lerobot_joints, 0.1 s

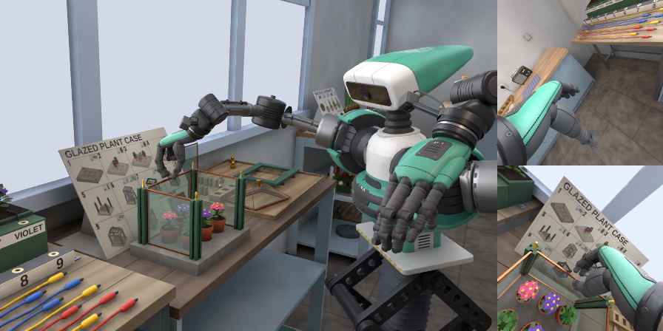R joints 112 36 -91 91 59 -95 86, 616 -172 194, 7 -4 -100, 82 -57 8, 12, tips 14 33 124, 24 60 125, 6 61 125, -10 40 62, -22 40 55. L joints 78 130 -37 123 105 -79 28, 300 484 302, 0 1 -100, -91 -42 0, 96, tips 15 12 123, 21 -106 124, 4 -106 125, -13 -107 122, -28 -104 102. Torso joints 221. Base. Camera 648 1028 550, -20 -94 -26, -98 19 5
{"right_j1.pos": 112.2, "right_j2.pos": 36.0, "right_j3.pos": -90.8, "right_j4.pos": 90.9, "right_j5.pos": 59.4, "right_j6.pos": -95.0, "right_j7.pos": 85.8, "right_grip.pos": 12, "right_thumb_x.pos": 14.5, "right_thumb_y.pos": 33.5, "right_thumb_z.pos": 124.2, "right_index_x.pos": 23.8, "right_index_y.pos": 60.1, "right_index_z.pos": 125.0, "right_middle_x.pos": 6.3, "right_middle_y.pos": 60.6, "right_middle_z.pos": 125.1, "right_ring_x.pos": -9.9, "right_ring_y.pos": 39.9, "right_ring_z.pos": 61.8, "right_little_x.pos": -22.2, "right_little_y.pos": 39.9, "right_little_z.pos": 55.4, "left_j1.pos": 78.0, "left_j2.pos": 130.2, "left_j3.pos": -37.0, "left_j4.pos": 122.7, "left_j5.pos": 104.9, "left_j6.pos": -79.1, "left_j7.pos": 28.1, "left_grip.pos": 100, "left_thumb_x.pos": 15.1, "left_thumb_y.pos": 12.0, "left_thumb_z.pos": 123.1, "left_index_x.pos": 21.1, "left_index_y.pos": -105.7, "left_index_z.pos": 124.2, "left_middle_x.pos": 4.0, "left_middle_y.pos": -106.2, "left_middle_z.pos": 125.3, "left_ring_x.pos": -12.5, "left_ring_y.pos": -106.9, "left_ring_z.pos": 121.5, "left_little_x.pos": -28.1, "left_little_y.pos": -104.4, "left_little_z.pos": 102.2, "t1.pos": 220.7, "forward.pos": 0.0, "left.pos": 0.0, "turn_left.pos": 0.0}

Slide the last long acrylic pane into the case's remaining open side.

{"right_j1.pos": 115.5, "right_j2.pos": 37.1, "right_j3.pos": -90.7, "right_j4.pos": 90.0, "right_j5.pos": 61.7, "right_j6.pos": -96.2, "right_j7.pos": 83.4, "right_grip.pos": 13, "right_thumb_x.pos": 14.5, "right_thumb_y.pos": 33.2, "right_thumb_z.pos": 124.2, "right_index_x.pos": 24.0, "right_index_y.pos": 60.3, "right_index_z.pos": 125.0, "right_middle_x.pos": 6.5, "right_middle_y.pos": 60.8, "right_middle_z.pos": 125.1, "right_ring_x.pos": -10.0, "right_ring_y.pos": 39.5, "right_ring_z.pos": 64.5, "right_little_x.pos": -21.7, "right_little_y.pos": 39.6, "right_little_z.pos": 57.0, "left_j1.pos": 78.0, "left_j2.pos": 130.2, "left_j3.pos": -37.0, "left_j4.pos": 122.7, "left_j5.pos": 104.9, "left_j6.pos": -79.2, "left_j7.pos": 28.1, "left_grip.pos": 100, "left_thumb_x.pos": 15.1, "left_thumb_y.pos": 12.0, "left_thumb_z.pos": 123.1, "left_index_x.pos": 21.1, "left_index_y.pos": -105.7, "left_index_z.pos": 124.2, "left_middle_x.pos": 4.0, "left_middle_y.pos": -106.2, "left_middle_z.pos": 125.3, "left_ring_x.pos": -12.5, "left_ring_y.pos": -106.9, "left_ring_z.pos": 121.5, "left_little_x.pos": -28.1, "left_little_y.pos": -104.4, "left_little_z.pos": 102.2, "t1.pos": 220.5, "forward.pos": 0.0, "left.pos": 0.1, "turn_left.pos": 0.0}
